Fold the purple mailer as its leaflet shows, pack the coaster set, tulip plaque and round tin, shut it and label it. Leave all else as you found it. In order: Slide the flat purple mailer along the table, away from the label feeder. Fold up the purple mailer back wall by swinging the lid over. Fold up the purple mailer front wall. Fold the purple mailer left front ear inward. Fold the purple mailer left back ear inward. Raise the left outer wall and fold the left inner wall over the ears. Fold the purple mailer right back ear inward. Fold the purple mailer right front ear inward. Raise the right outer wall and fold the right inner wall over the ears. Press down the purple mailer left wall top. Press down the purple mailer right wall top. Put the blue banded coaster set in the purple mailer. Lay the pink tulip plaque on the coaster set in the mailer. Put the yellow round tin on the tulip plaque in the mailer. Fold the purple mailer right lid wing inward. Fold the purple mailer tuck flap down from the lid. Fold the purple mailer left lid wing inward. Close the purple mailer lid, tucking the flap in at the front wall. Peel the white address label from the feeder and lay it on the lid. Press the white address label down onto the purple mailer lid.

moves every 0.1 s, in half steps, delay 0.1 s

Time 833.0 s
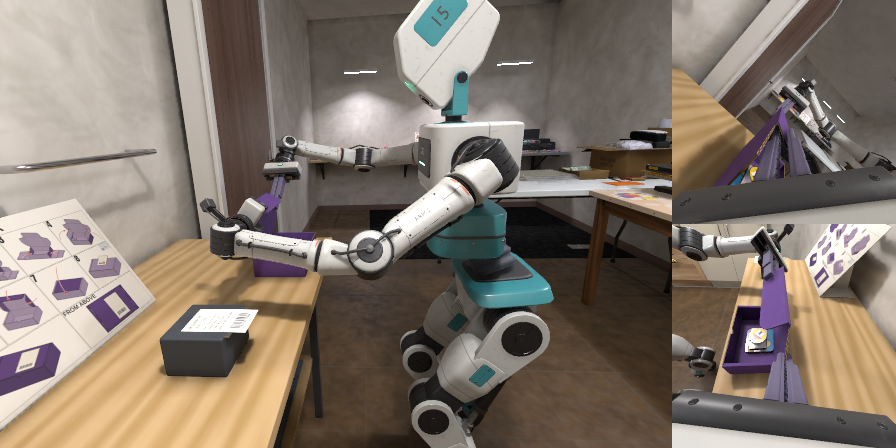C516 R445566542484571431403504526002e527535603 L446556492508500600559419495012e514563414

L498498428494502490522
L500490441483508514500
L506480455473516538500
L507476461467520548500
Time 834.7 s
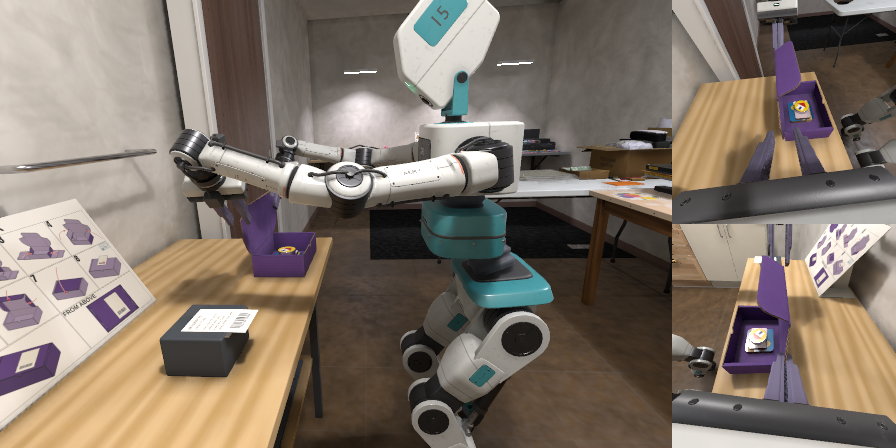C516 R445566542484571431403504526002e527535603 L437557469508571570600496493034e503530414

R500498500
hold
hold
hold
L499516518500502500500
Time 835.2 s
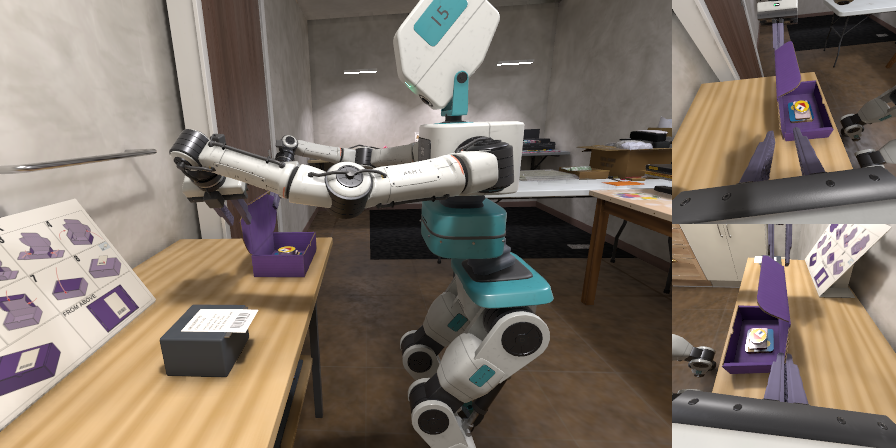C516 R445566542484571432403504526002e527535603 L437557469508571570600496493034e503530414

L497534535501504503500
L496542541501504503500
L498536538500504500466
L498522521
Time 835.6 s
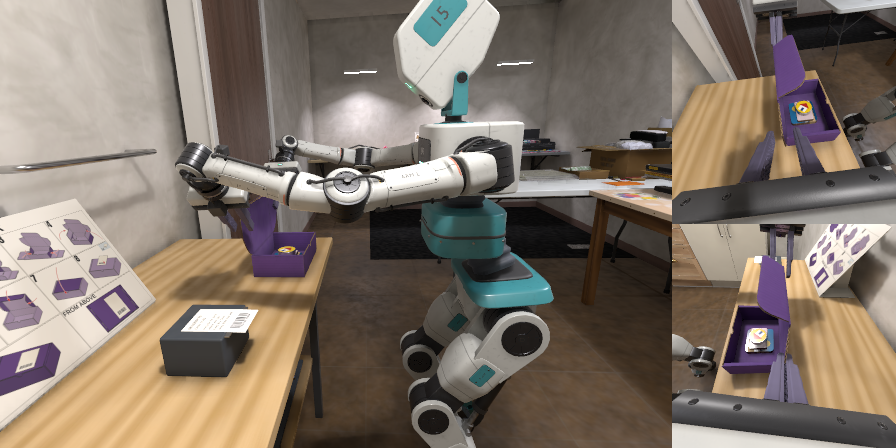C516 R445566542484571432403504526002e527535603 L437564476509571570599497490034e503533417

hold
L500500500
hold
hold
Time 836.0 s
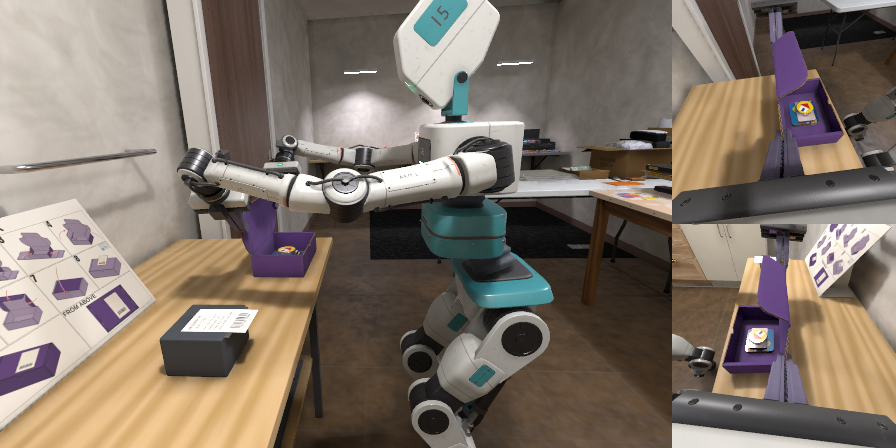C516 R445566542484571432403504526002e527535603 L436566478510571570599496490002e502534420

R501500498500502500500 L500500500500498500500e504500488
R502500496500514500500 L503500499500486500500
R505500496502528501500 L507498499500472500500
R509498496502534501500 L512498499500466500500
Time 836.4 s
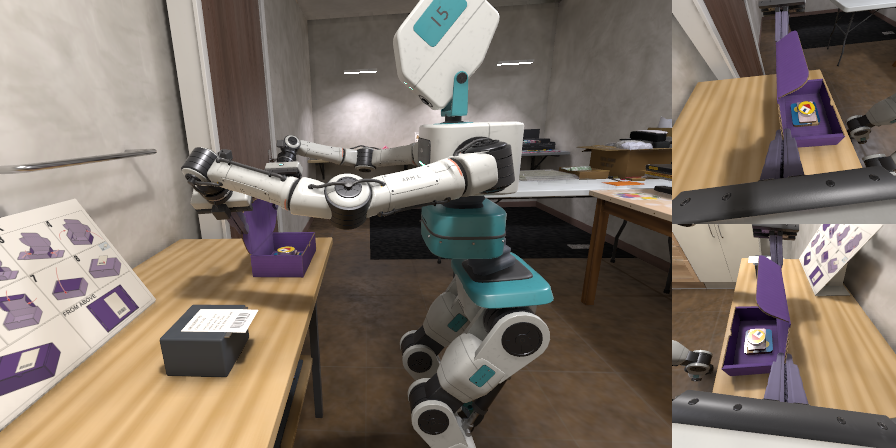C516 R445566541479571433406503534002e529535605 L437566478504571570600497497002e504536416

R509500496502538501500 L512500502498458499500
R509500496503546499500 L516500504498448499500
R511500492503550499500 L518500505498444499500
R512500491503552499500 L517500507498442499500
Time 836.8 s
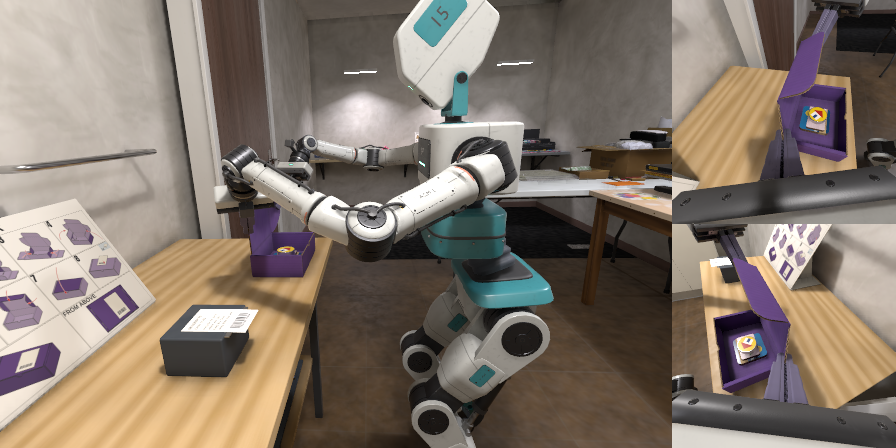C516 R447566540458572444422502562002e537536614 L440566478478571567594498533002e513547400

R512500491502552496500 L515500510497442496500
R510500490502550496500 L517500511497444496500
R507500488502550496500 L514500512497444496500
R505500487502552496500e461484467 L511502513498442499500
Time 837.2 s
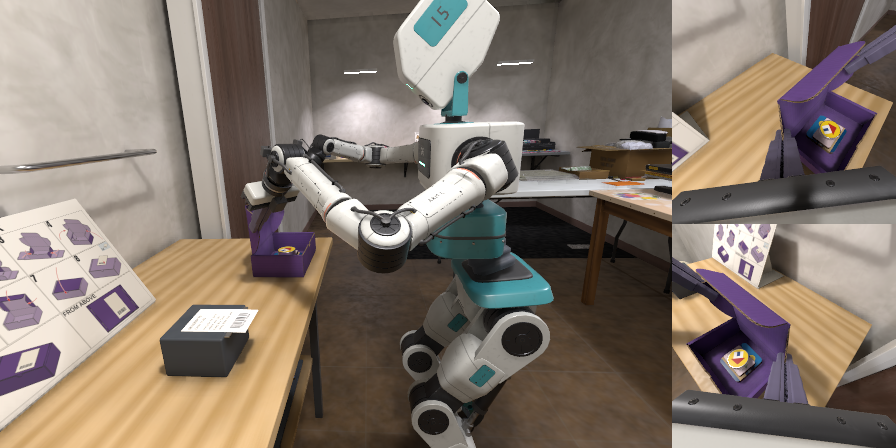C516 R450566538439572466453501588002e540534616 L443566480451572549570499571002e518549393

R503500486502552496500 L509502514498442499500
R501502485502550496500 L508502515499444497500
R500502487502550496500 L505502516499444497500
R500502487501550498500 L502502517498442499500e462488584
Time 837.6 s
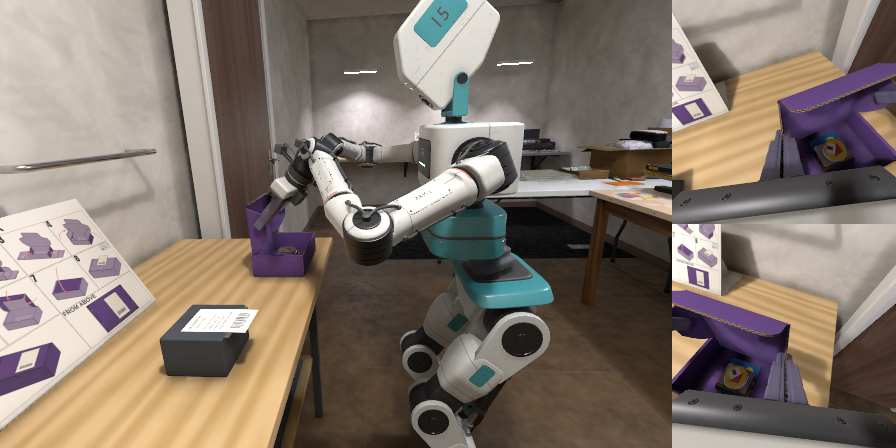C516 R450565534431572494492500600002e530532607 L445566483435573521531500595002e512549402

R508504489501538507500 L509506512501458510500
R519508494502516522500 L519510503504484522500
R527512496504502531500 L527514496505498532500
R529516497504500534500 L527516496504500534500
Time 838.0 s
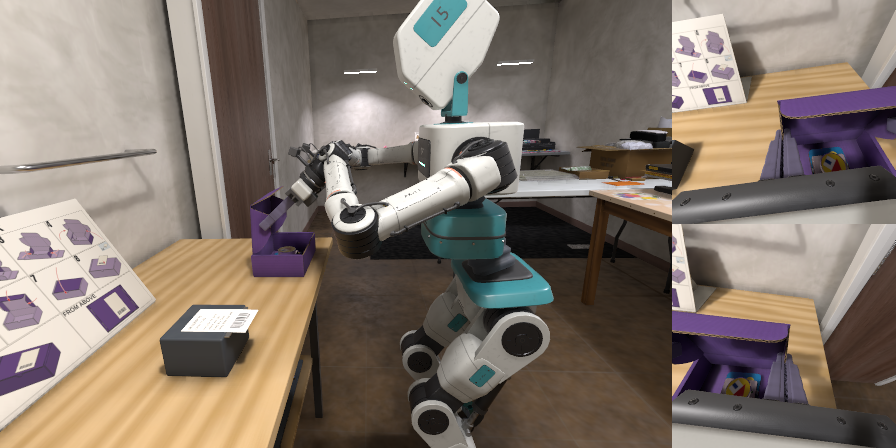C516 R453566533423563511514500599002e523533597 L448567485423563505506500600002e508550413

R526518498505500532500 L524518497503500533500
R522518498505500532500 L522520496504500534500
R519518499504500531500e506530497 L520522497504500534500
R517520498504500531512e506532494 L519522499504500531500
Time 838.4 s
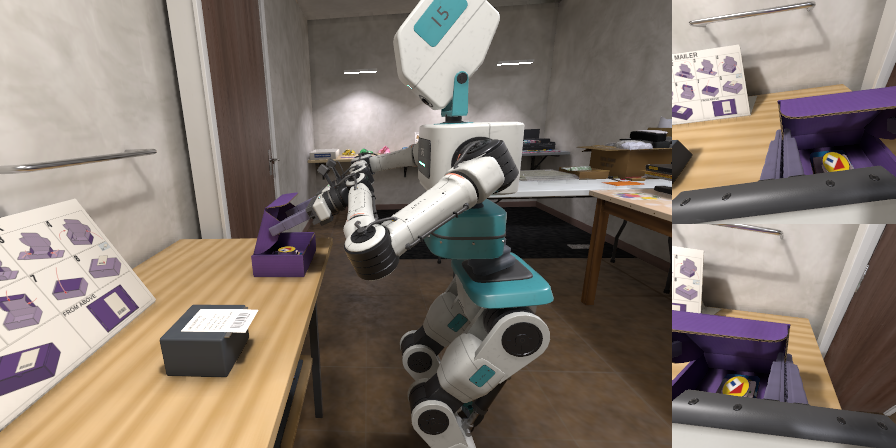C516 R459570532409539512513501599002e525541599 L453570484408539507507499600002e514559407

R513514498504500522500e502524492 L514516499504500522500
R505506498
R498500499500500500500 L500504500500500500500
R498500499
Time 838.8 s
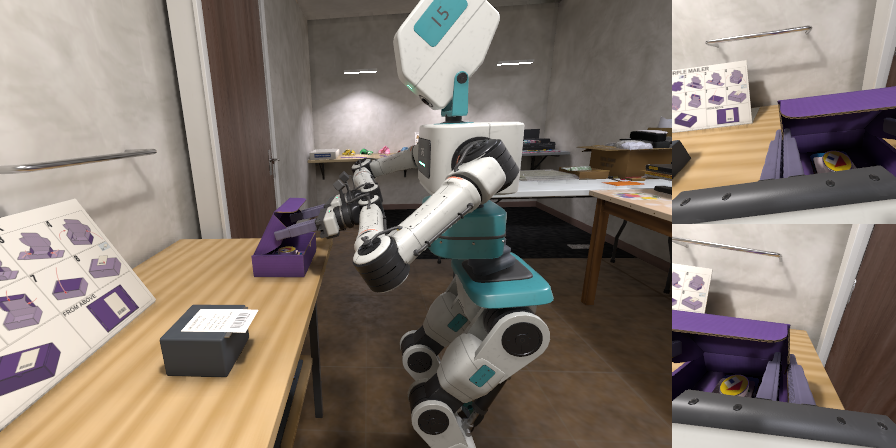C516 R461572532404525512513501599014e526546598 L456572484404526507507498600002e518564405

R510506499
R525516495
R536522492
R540522494
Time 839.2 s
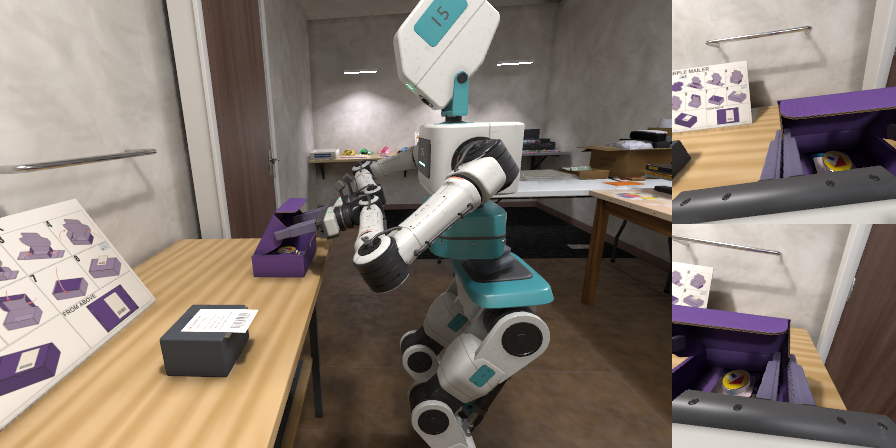C516 R465575531404525512513502599014e527548598 L456572484403525507507498600002e518564405

R527518496
R511508497
hold
hold
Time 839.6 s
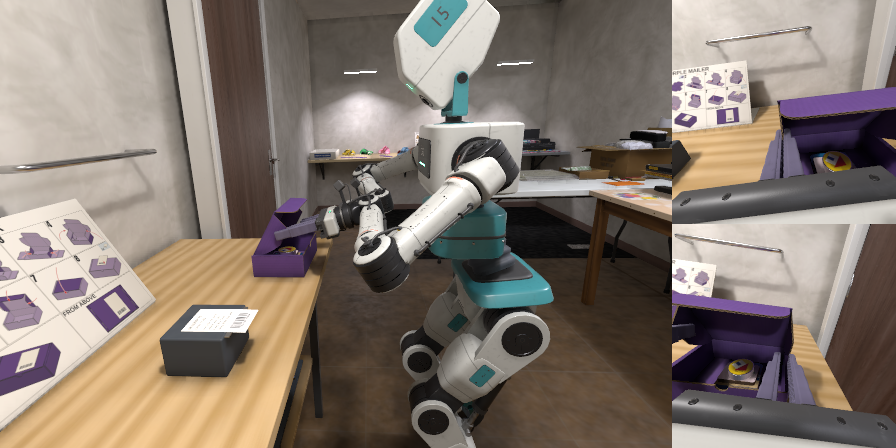C516 R469577530404525512513502599014e527551596 L456572484403525507507498600002e518564404

R500500504502498496524e499486506
R505492521512482482500
R510484537523464469500
R510474537529456463500
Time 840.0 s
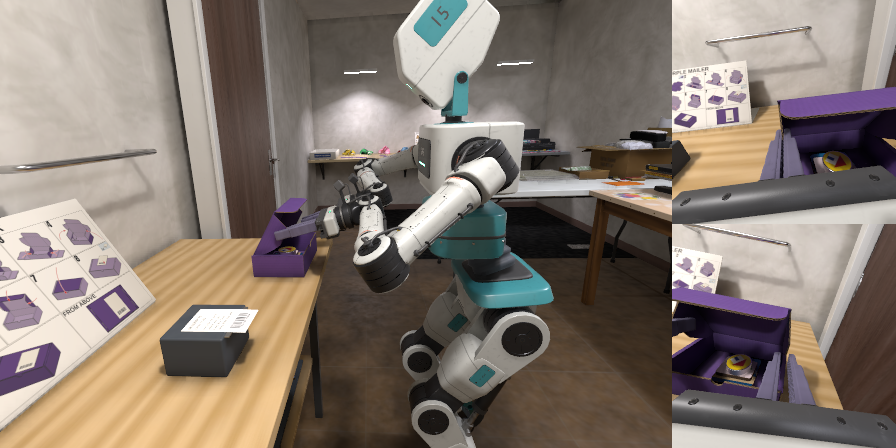C516 R470576533406534505503494600017e529546601 L456572484403525507507498600002e518564404

R504464530528454461500
R498454520527456462500
R493446512523460465500
R491444509523460465500
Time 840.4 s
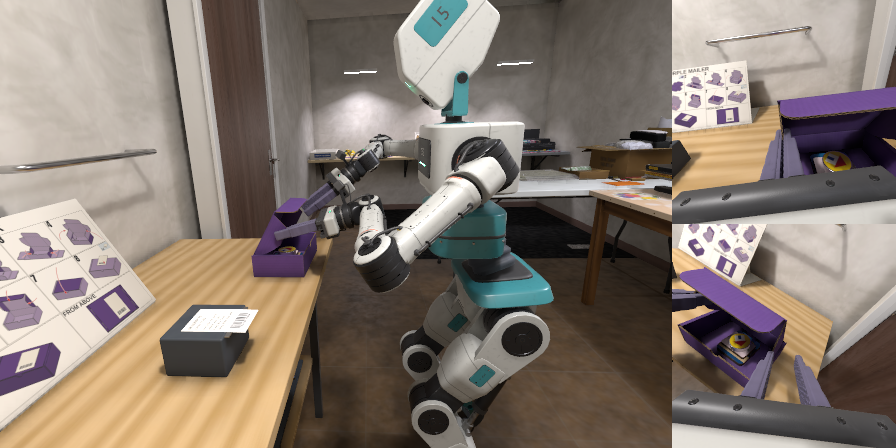C516 R470567540421559486466477591038e545525620 L456572484403525507507498600002e518564404

R490442510526460464500
R492442502527458462500
R495446488527456462500
R498456470528454461500
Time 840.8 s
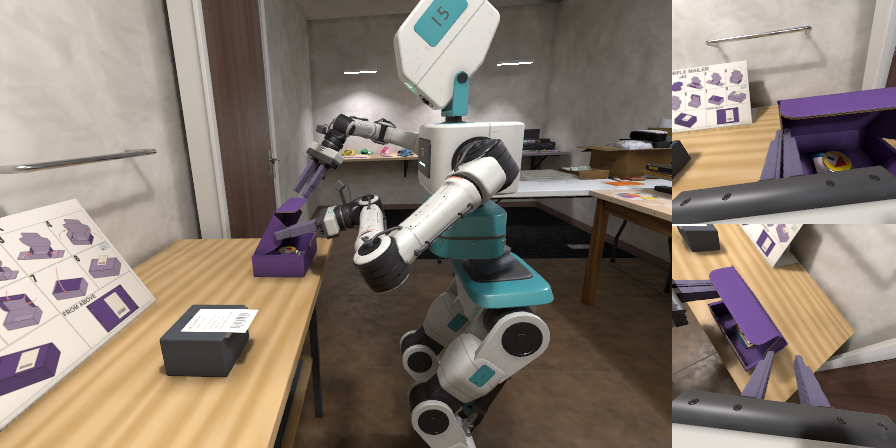C516 R468554541446581479434475571038e546510619 L456572484403525507507498600002e518564404

R500464450528454461500
R499476434529454463500
R501488423529456463500
R500502416526458464500
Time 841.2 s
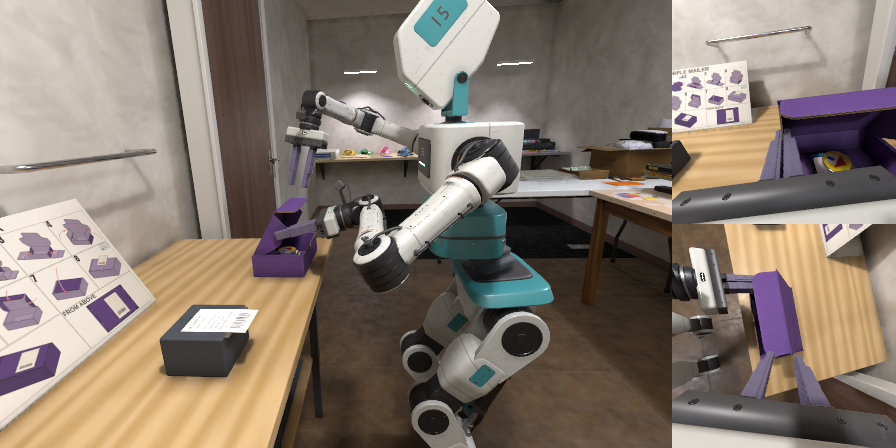C516 R468546529480597485408487538038e529500600 L456572484403525507507498600002e518564405

R496516411524462468500
R492524425520470476500
R485532460510484490500
R476542494e491514475
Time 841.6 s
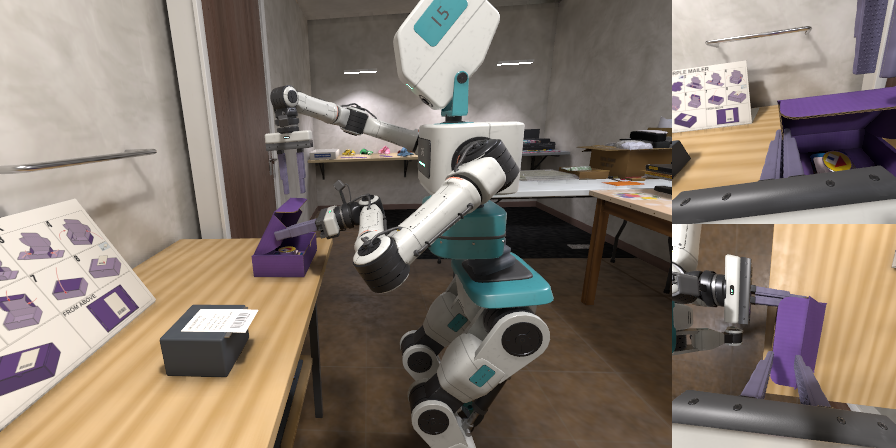C516 R467550512505600499401505511038e516499567 L456572484403525507507498600002e518564405

R472544505
R473542504
R474544502
R478542504 L500502500501500498512
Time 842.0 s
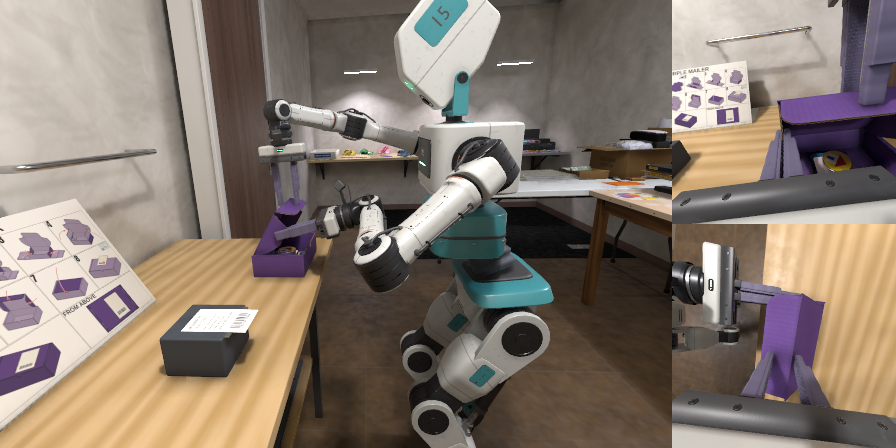C516 R462559512505600499401505511038e514503562 L456573484403525507507499600002e518564405

R487524502
R496510500
hold
hold
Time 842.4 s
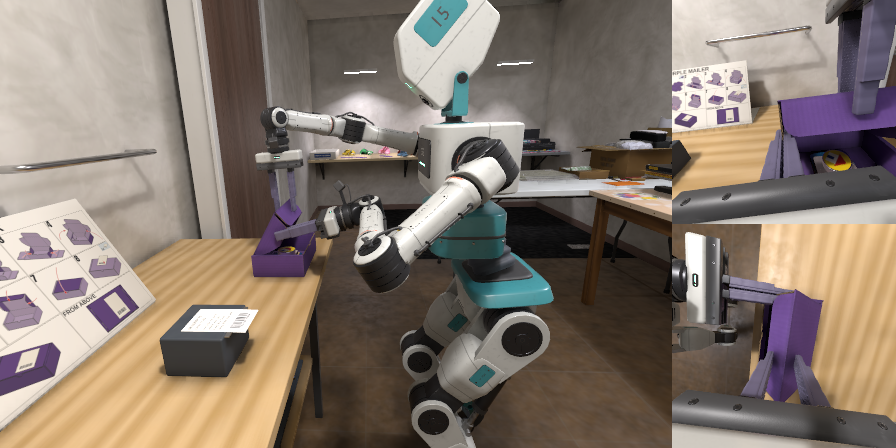C516 R460562512505600499401505511038e513505561 L456573484403525507507498600006e518564405

hold
L504502500
L519512499
L533522497500502500500e508508493
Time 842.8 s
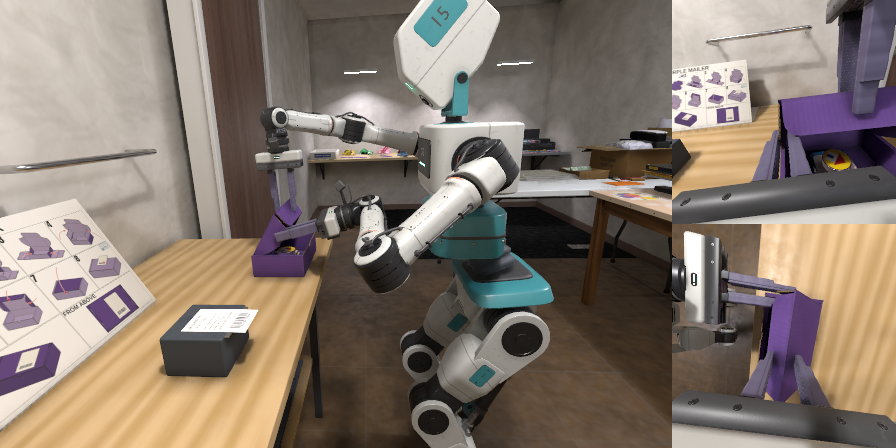C516 R460562512505600499401505511038e513505561 L457573484404525507507498600014e519564404

L538524498
L531518496501502498500
L516510500
hold
